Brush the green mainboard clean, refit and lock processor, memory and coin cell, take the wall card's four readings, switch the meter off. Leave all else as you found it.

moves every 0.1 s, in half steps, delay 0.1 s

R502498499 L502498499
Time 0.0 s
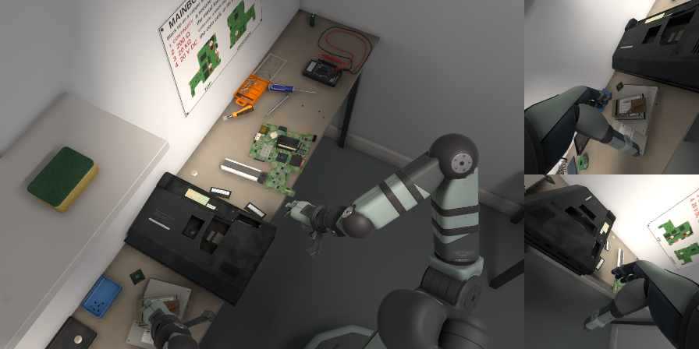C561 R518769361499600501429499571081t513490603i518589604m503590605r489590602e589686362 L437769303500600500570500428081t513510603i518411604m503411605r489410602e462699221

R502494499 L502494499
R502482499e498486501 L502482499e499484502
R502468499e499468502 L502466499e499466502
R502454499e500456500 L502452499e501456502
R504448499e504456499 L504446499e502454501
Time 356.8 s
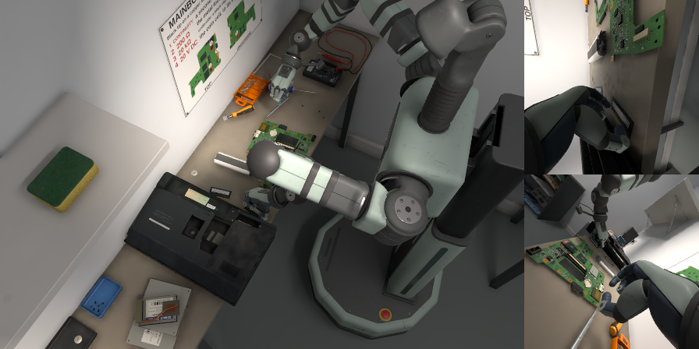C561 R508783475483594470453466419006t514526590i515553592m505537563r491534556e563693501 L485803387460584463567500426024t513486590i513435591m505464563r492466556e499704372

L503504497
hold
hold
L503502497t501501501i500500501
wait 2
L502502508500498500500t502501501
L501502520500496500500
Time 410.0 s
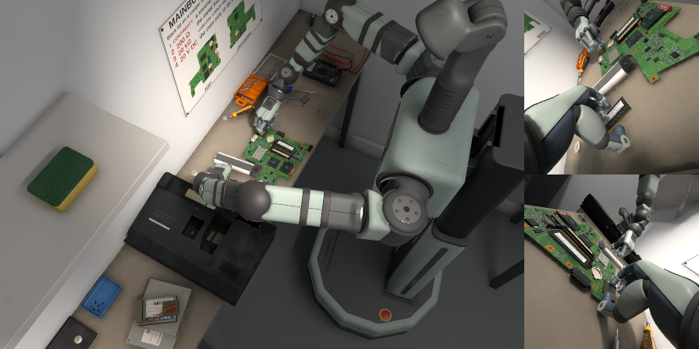C561 R494802460480594473444466424005t514527589i515553592m505537563r491534556e550709494 L464804413500600500478500403024t513486590i514436591m505464563r492466556e493709351

Rt500498501 Li500504501
Lt501496500i501505500
Li501505500
Rt500499501 Li501505500
Lt500497500i500505501
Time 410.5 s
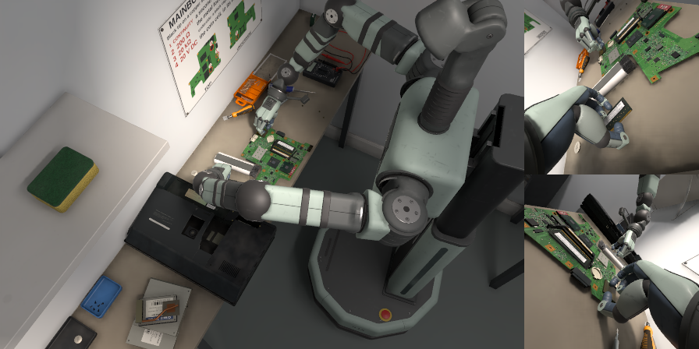C561 R494802460480594473444466424005t514527589i515553592m505537563r491534556e550709494 L464804413500600500478500403016t514482591i514442591m505464563r492466556e493709352

Lt500499500i500500501
Rt500498501 Lt500499499i500502499m500500499r500500499
L501500498t500497498i500503498m500500497r500500497
Lt500497499
Lt500496499i501505499m500500497
Lm500500497r500500498
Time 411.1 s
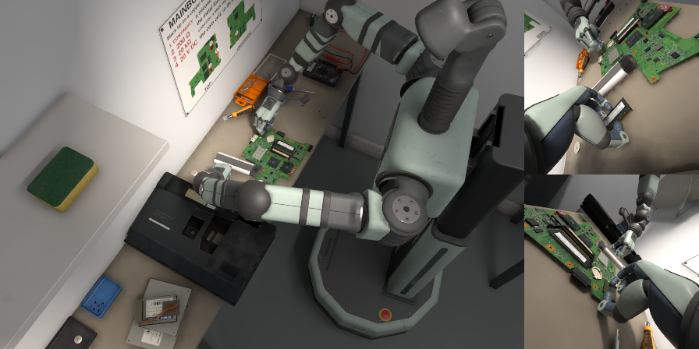C561 R494802460480594473444466424005t514527589i515553592m505537563r491534556e550709494 L464804413500600500478500403015t514481590i514443591m506464560r492466553e493709352

hold
L502500499
Lm500500497r500500498
hold
hold
L502490499m500499498r500499498
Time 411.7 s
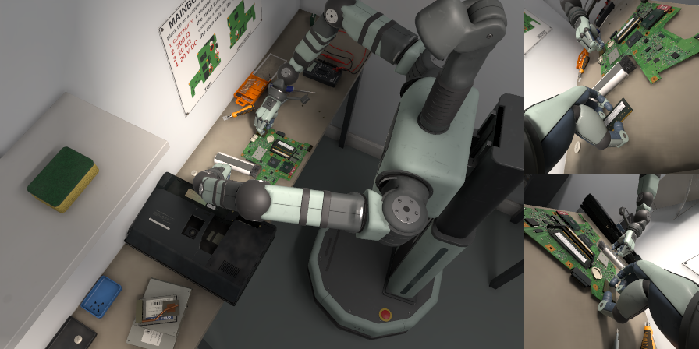C561 R494802460480594473444466424005t514527589i515553592m505537563r491534556e550709494 L464804413500600500478500403015t514480591i514443592m506464556r492466550e493709351

L502480499
L500464500
L504454501e503472487
L518446512501502502500
L537448523500506500500
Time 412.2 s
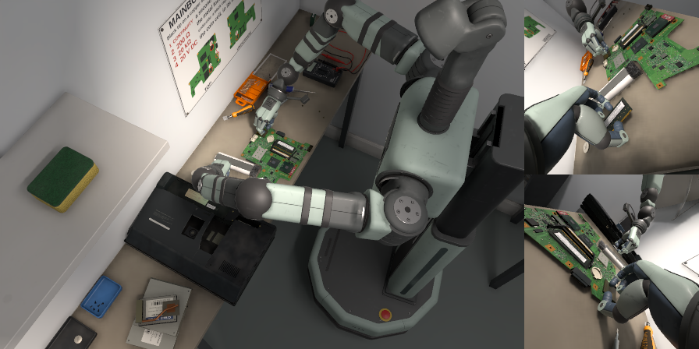C561 R494802460480594473444466424005t514527589i515553592m505537563r491534556e550709494 L464798414500600500478500403015t514480591i515443592m506463554r492465549e493704350

L558462540500512500500
Rt501499502 L574478551500516500500
L583486554500516500500
L583490554500516500500
Rt500498502 L581494555500516500500
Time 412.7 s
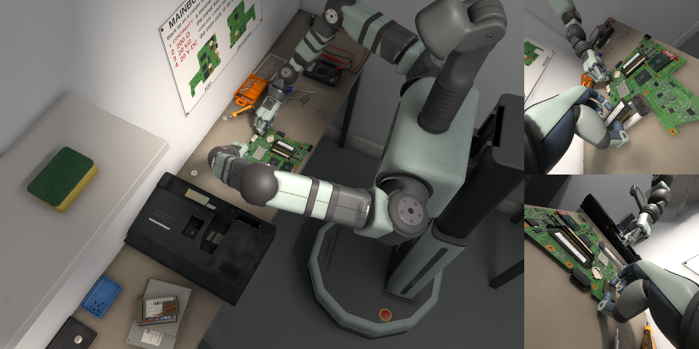C561 R494802460480594473444466424005t515527589i515553592m505537563r491534556e550709494 L480789424500600500468500405015t514480591i515443592m506463554r492465548e496694355

R504504499 L580500553500516500500
L581502555502516499500
L580508553502516499500
L575516548500516500500
Rt500497502 L565524541500514500500
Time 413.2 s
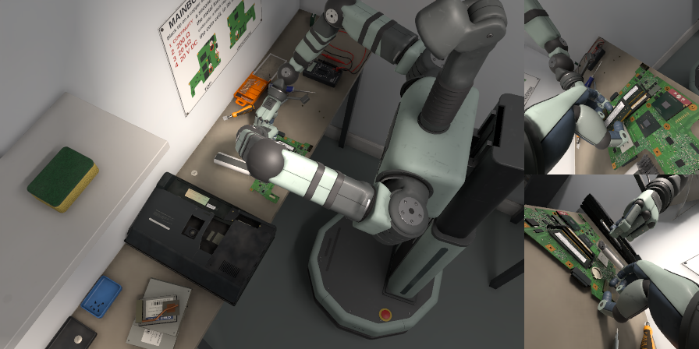C561 R494802460480594473444466424005t515527590i515553592m505537563r491534556e550709494 L501790438500600500454500411015t514480591i515443592m506463554r492465548e500693367

L540536525
L517542508
L502530499
hold
L499500498
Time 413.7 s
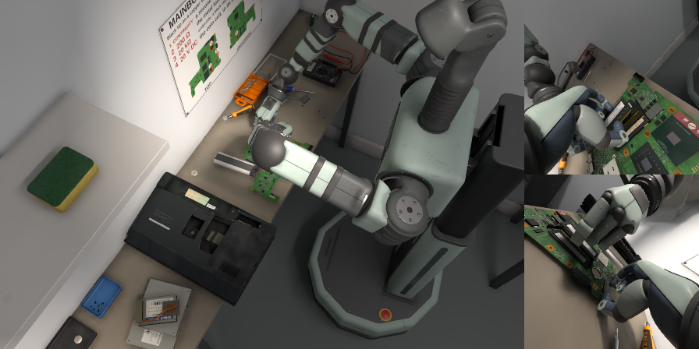C561 R494802460480594473444466424005t515527590i515553592m505537563r491534556e550709494 L510798444500600500449500414015t514480591i515443592m506463554r492465548e502699375

Rt500496502 Le497506495
hold
hold
L503504495503504503500
L505510495506508507500
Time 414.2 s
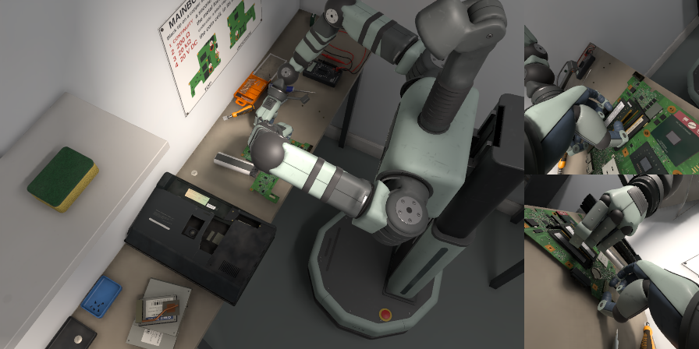C561 R494802460480594473444466424005t515527590i515553592m505537563r491534556e550709494 L510798444500600500449500414015t514480591i515443592m506463554r492465548e501700375

Rt500496501 L505514495505506505500
L503512497
L501506498502500499500
Rt500497501 Li501506497r500499500
hold
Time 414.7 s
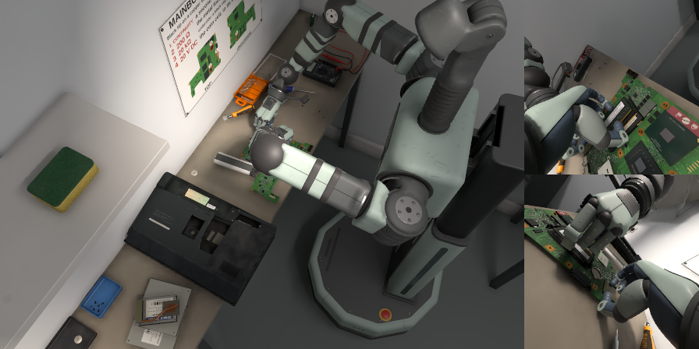C561 R494802460480594473444466424006t515526589i515553592m505537563r491534556e550709494 L511801444497600504446502416015t514480591i515443592m506463554r492465548e501702375

hold
Lt499499499i500503499
Rt501497501 Lt500500499i500500501r500501500
Lt500501500i500499500
Li500499500
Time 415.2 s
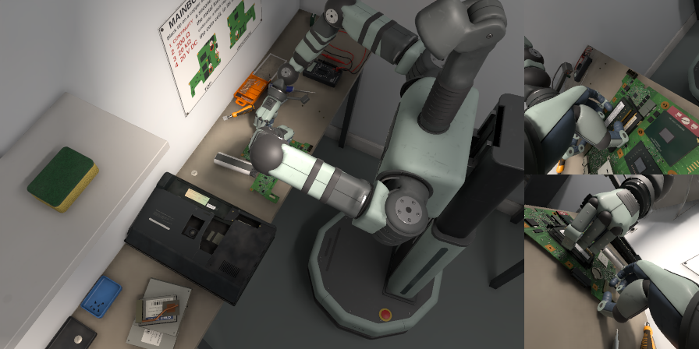C561 R494802460480594473444466424006t515526589i515553592m505537563r491534556e550709494 L511801444497600504446502416015t514480591i514443592m506463554r492464548e501702375

Rt501498501 Lt500502500i500497499m500500501r500500501
Lt499504500i499495500m500501504r500501503
Rt501498500 Lt499503500m500500505r500501505
Li499497500m500500505r500501505
Lm500500505
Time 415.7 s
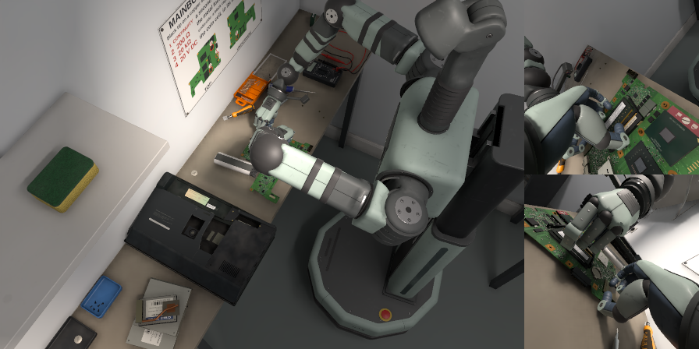C561 R494802460480594473444466424005t515527588i515553592m505537563r491534556e550709494 L511801444497600504446502416021t514484591i514438592m506463557r492466551e501701375

Lr500500502
hold
Lr500500501
hold
Rt500498501
hold
L502490499
L502474499
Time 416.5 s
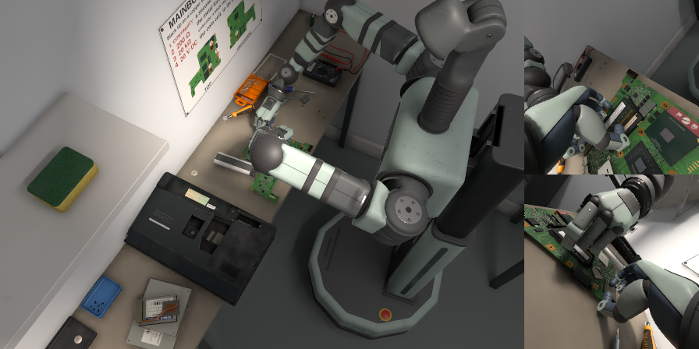C561 R494803460480594473444466424005t515527588i515553592m505537563r491534556e550709494 L511801444497600504446502416022t513484591i513437592m506463562r492466555e501701375

L501472498
L501484498
hold
hold
L505502505489498505500t500498500i500502500
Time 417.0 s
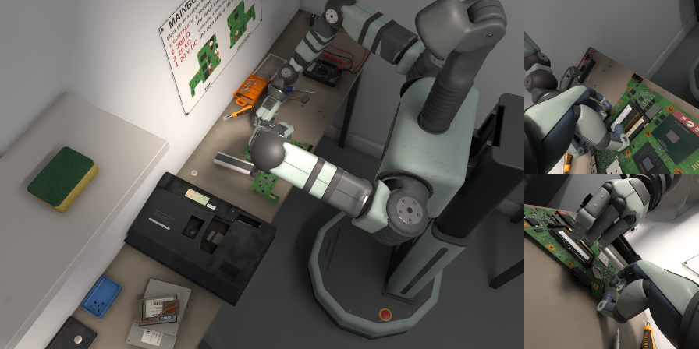C561 R494803460480594473444466424005t515527587i515553592m505537563r491534556e550709494 L511797444497600504446502416022t513484591i513437592m506463562r492466555e501698374

L511504510479498508500t501494500i501506500
L516504514475496509500t501491500i501509500
L514504513477496508500t501489500i501510500
L510502506485498506500i501505500
Lt500494500i501505500
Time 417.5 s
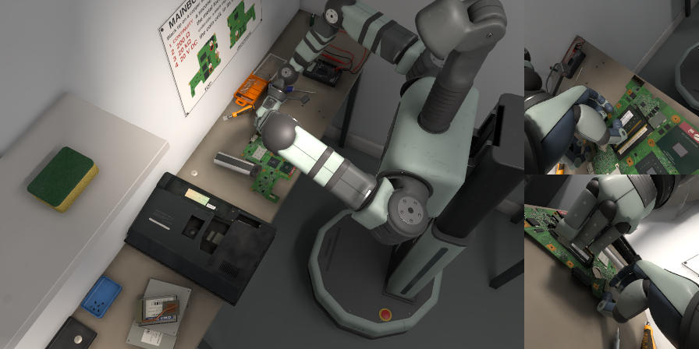C561 R494803460480594473444466424006t515526588i515553592m505537563r491534556e550709494 L513798446491599486448484416007t514475591i515447592m506463562r492466555e507696383

L501498498t500499500i500501500
Lt500502498i501507497m500500499r500500499
Lt500505500i500502500m500500501r500499500
Lt500501500r500500501
Rt501499501 Lt500497500i500499501r500500501
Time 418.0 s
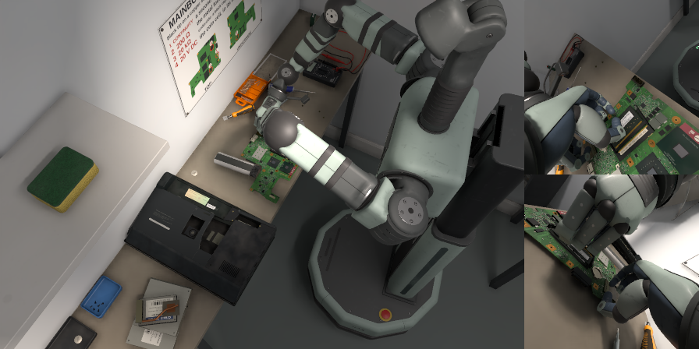C561 R494803460480594473444466424006t515526588i515553592m505537563r491534556e550709494 L514798446490598485448483416004t515474590i515452591m506463562r492466555e508695384

Lt500495500
Lt501491496i502509496m500500498r500500498
Rt500500501 Lt500499500i500501500m499500500r500500499
L499500498t500500501i499499501
L498508494i499496502m500500501r500500501
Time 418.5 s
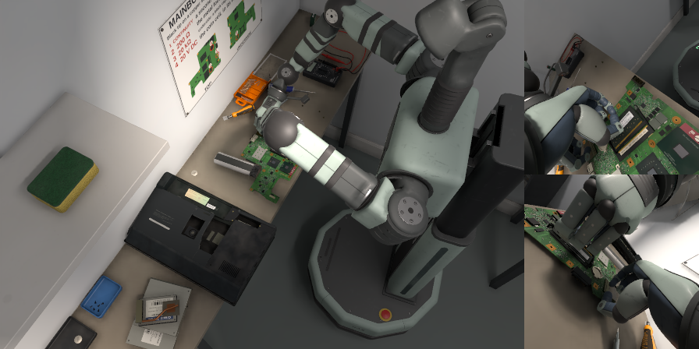C561 R494803460480594473444466424005t515527588i515553592m505537563r491534556e550709494 L514798446490598485448483416000t515468589i516455591m505463562r492466555e508695384

R501504498 L497514490
R501506498 L497516490
L498514494
L499510496
Rt500498502
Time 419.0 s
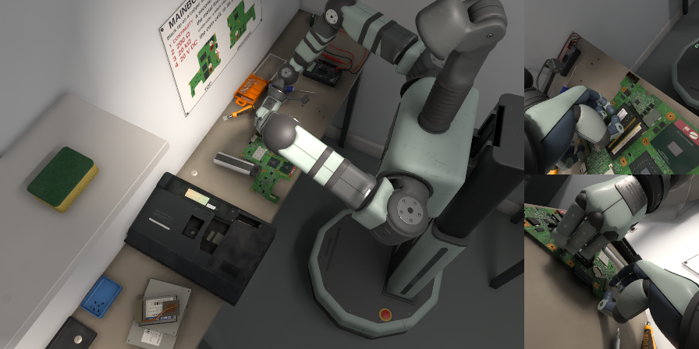C561 R494803460480594473444466424004t515528587i515553592m505537563r491534556e550710494 L513802445491598485448483416000t515469591i516452592m505463563r492466556e508698384

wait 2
Rt500497503 L499502498
L499504498t500501500
Lt499501500
R504506499 L502504499
Rt500496503 Li499500500
Li499499500
hold
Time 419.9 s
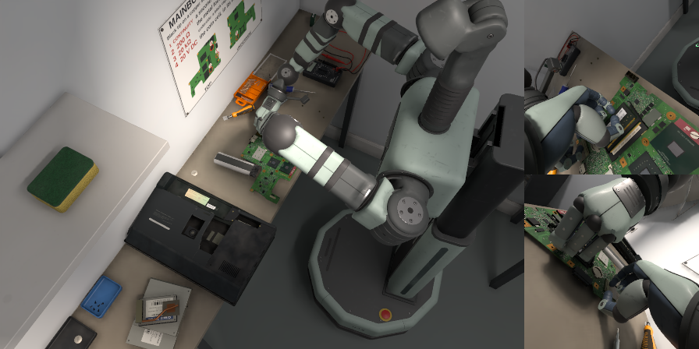C561 R494803460480594473444466424004t515528588i515553592m505537563r491534556e550710494 L513802445490598485449483416000t514470590i515452592m505463563r492466556e508698385

Rt500495503 L498502494
L498502492t500501502
L495502491
Rt499494504 L495504489
L497504488
L497504488
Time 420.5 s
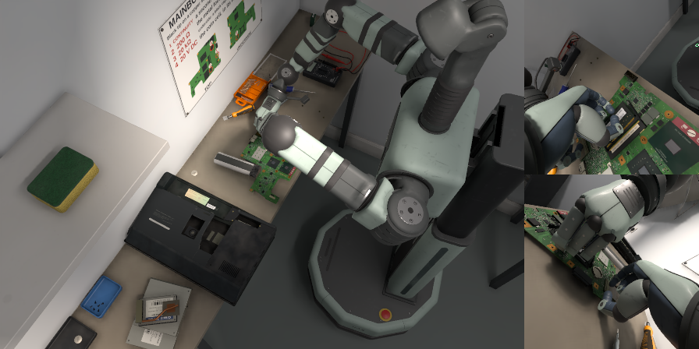C561 R494802460480594473444466424004t515528589i515553592m505537563r491534556e550710494 L512802444491599486448483416000t514469590i515451592m505463563r492466556e507698384

L497506490i500501500
L495506491t501502502
L497506490i500502499
Rt500493502 Lt501503502
hold
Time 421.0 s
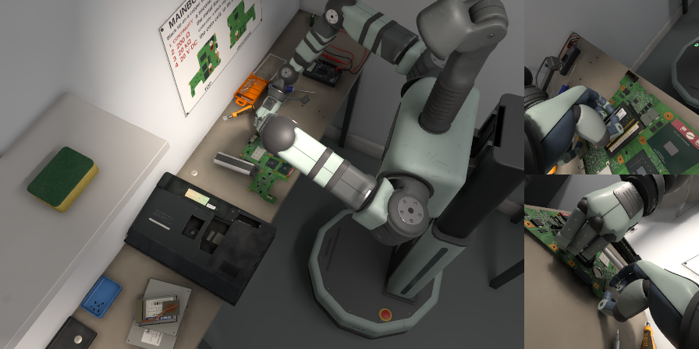C561 R494802460480594473444466424004t515528590i515553592m505537563r491534556e550710494 L512802443490599486448483416000t514469590i515450592m505463563r492466556e507698383

Li500503500
hold
L498502494t501503503
Rt500494502 L499496496
L499492496
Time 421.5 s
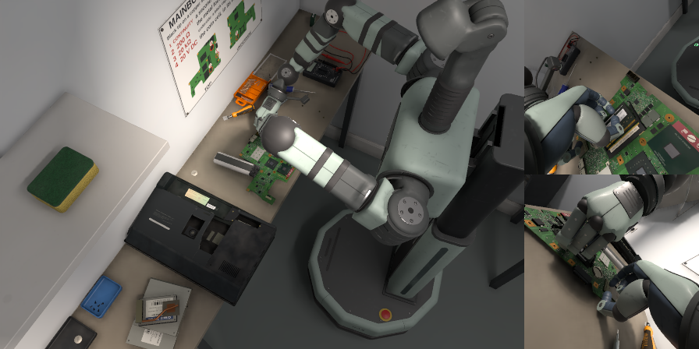C561 R494802460480594473444466424005t515527589i515553592m505537563r491534556e550710494 L512802443490599486448483416000t515470590i515452592m505463563r492466556e507698383

Rt500495501 L498492492i500499500
Rt499495501 L497496490t500499499
L497502490t500498498
Rt499495502 L498506494t499498498
Rt499495502
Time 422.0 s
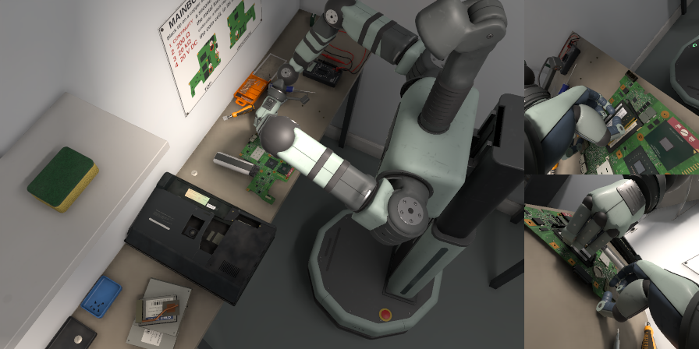C561 R494803460480594473444466424006t515526587i515553592m505537563r491534556e550710494 L511801442490598485448483416001t515471592i515452592m505463563r492466556e507696382

Rt499494502
hold
Rt499494503
Rt500495502
Rt500494503
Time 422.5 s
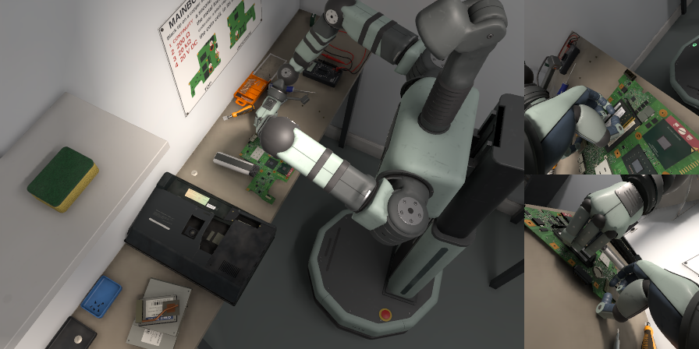C561 R494803460480594473444466424008t515524587i515553592m505537563r491534556e550710494 L511801441491598485448483416000t514470591i516452591m505463563r492466556e506697382

Rt500495502 Li499498501
hold
Rt500494502
hold
Rt499494502
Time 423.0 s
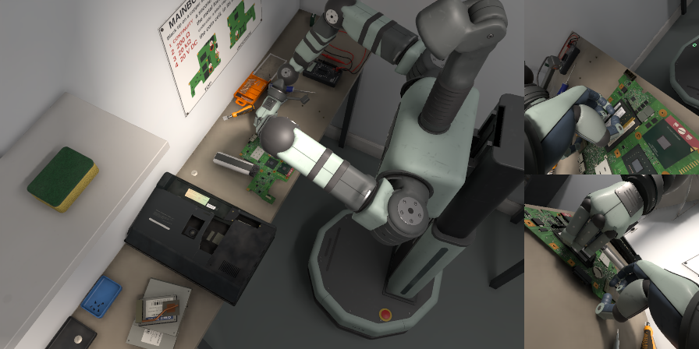C561 R494802460480594473444466424009t515523587i515553592m505537563r491534556e550710494 L511801441491598486448483416000t514470591i515452591m505463563r492466556e506697382

Li499498502
hold
Rt499493503 Li499497502
Rt500495502
hold
hold
hold
hold
Li499497502
hold
hold
hold
hold
hold
hold
hold
hold
Li499497503
hold
hold
Rt501495502 Li499497502
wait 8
Li499496502
hold
hold
hold
L499504496
L498504494
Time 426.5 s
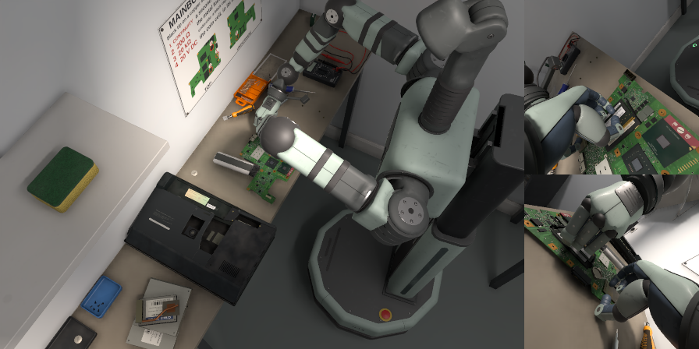C561 R494802460480594473444466424011t515521588i515553592m505537563r491534556e550709494 L511801441491599486448483416000t514469591i515451592m505463563r492466556e506697382

L498506494
L496506493i499497501
hold
L496506493i499498502
hold
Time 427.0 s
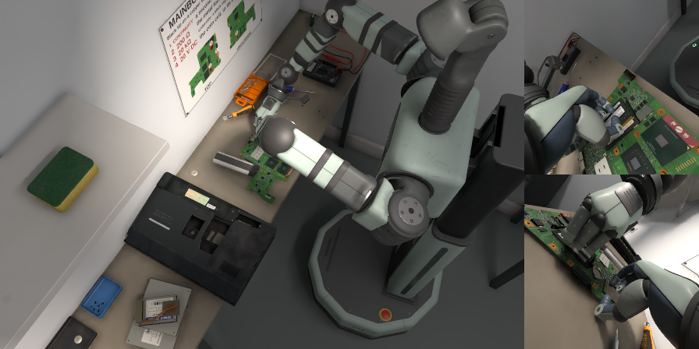C561 R494802460480594473444466424011t515521588i515553592m505537563r491534556e550710494 L511801441491599486448483416000t514469591i515450591m505463563r492466556e506697382

Rt500496501
L498506494i499499502
hold
Li499500502
Rt500496502
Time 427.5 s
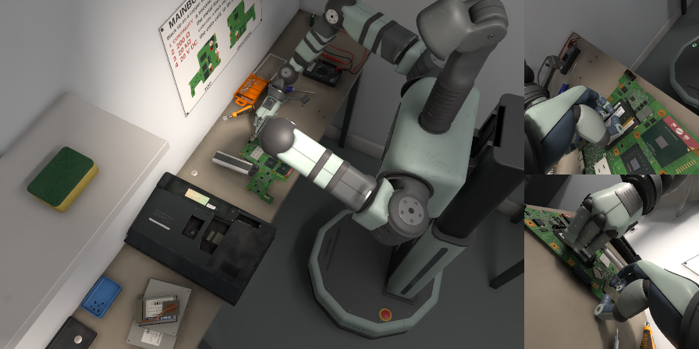C561 R494802460480594473444466424011t515521588i515553592m505537563r491534556e550710494 L511801441491599486448483416000t514470591i515451592m505463563r492466556e506696381

hold
Rt499494503
Rt499495502
hold
Rt499496502
hold
Li499498502
hold
Rt499495502
